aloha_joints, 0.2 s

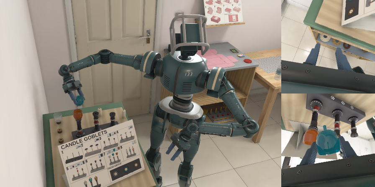R joints 51 88 -52 68 -47 89 71, 404 -525 1095, 24 66 -72, -97 12 -21, 57. L joints 55 50 -75 122 -133 63 36, 445 111 969, 44 -34 -83, -60 -80 0, 42. Torso joints 487. Base. Camera 1506 424 2115, -75 -36 -56, -45 89 3
[0.964, 0.875, -1.301, 2.132, -2.327, 1.101, 0.627, 0.38, 0.893, 1.528, -0.915, 1.181, -0.814, 1.552, 1.238, 0.51, 0.487, 0.000, 0.000, 0.000]

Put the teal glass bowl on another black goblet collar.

[0.964, 0.874, -1.301, 2.132, -2.327, 1.102, 0.627, 0.38, 0.827, 1.635, -0.962, 1.360, -0.617, 1.406, 1.347, 0.46, 0.487, 0.000, 0.000, 0.000]
